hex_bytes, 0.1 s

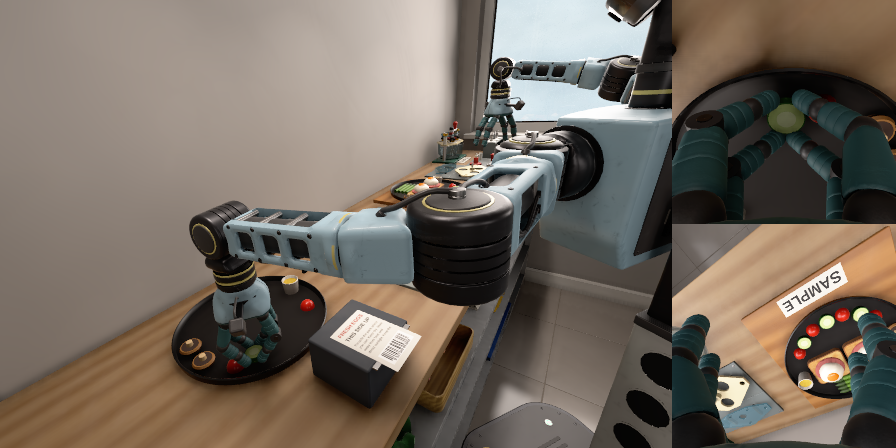R 534 199 1096, 0 100 0, -94 0 -35, 112, tips 19 -66 131, 19 66 131, -19 66 131, -19 -66 131. L -169 384 396, 1 100 0, -97 1 -22, 9, tips 19 14 130, 19 -11 130, -19 -6 130, -19 10 130. Base. Camera 418, -3 39 92, 100 8 0

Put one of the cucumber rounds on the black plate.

8008008008008008000008008008008008008008008008008008008007FF7F9810800800800FFF800800800800800800800800800800800800800800800
